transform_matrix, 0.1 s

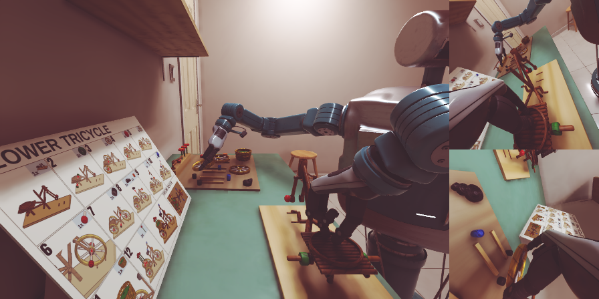R 444 -556 882, 30 -46 -84, 81 59 -4, 58, tips 15 -1 125, 15 98 126, 6 44 64. L 579 -76 892, 0 0 -100, 29 96 0, 0, tips 15 -37 124, 16 -56 125, 6 -44 74. Base. Camera 923 10 1121, -69 -67 -25, -69 72 -1
right matrix: -0.514 0.805 0.297 0.444 0.663 0.592 -0.458 -0.556 -0.544 -0.038 -0.838 0.882; gripper: 0.058; thumb: 0.015 -0.001 0.125; index: 0.015 0.098 0.126; middle: 0.006 0.044 0.064
left matrix: -0.957 0.291 0.001 0.579 0.291 0.957 -0.001 -0.076 -0.001 -0.001 -1.000 0.892; gripper: 0.000; thumb: 0.015 -0.037 0.124; index: 0.016 -0.056 0.125; middle: 0.006 -0.044 0.074
base: 0.000 0.000 0.000

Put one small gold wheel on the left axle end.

right matrix: -0.561 0.797 0.224 0.472 0.714 0.603 -0.356 -0.506 -0.419 -0.040 -0.907 0.888; gripper: 0.043; thumb: 0.015 0.012 0.126; index: 0.015 0.086 0.128; middle: 0.006 0.045 0.063
left matrix: -0.957 0.290 -0.001 0.580 0.290 0.957 0.000 -0.075 0.000 0.000 -1.000 0.887; thumb: 0.015 -0.036 0.125; index: 0.016 -0.057 0.126
